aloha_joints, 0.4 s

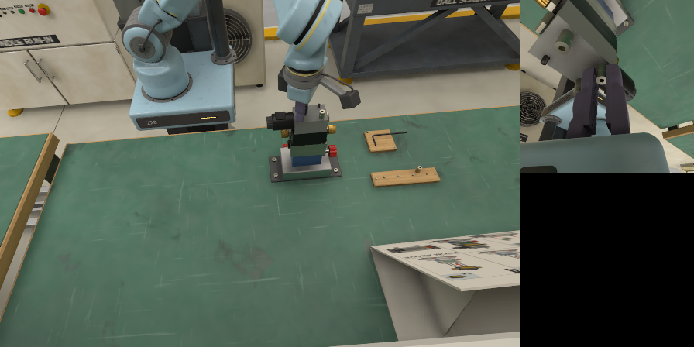R joints -84 47 -71 88 17 92 99, 443 372 216, 0 0 -100, 88 -47 0, 9. Torso joints 472. Base. Camera 873 287 654, -56 -1 -83, 6 100 -5
[-1.460, 0.812, -1.231, 1.543, 0.301, 1.611, 1.732, 0.12, 0.472, 0.000, 0.000, 0.000]

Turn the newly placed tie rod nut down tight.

[-1.509, 0.955, -1.447, 1.564, 0.403, 1.783, 2.271, 0.00, 0.472, 0.000, 0.000, 0.000]
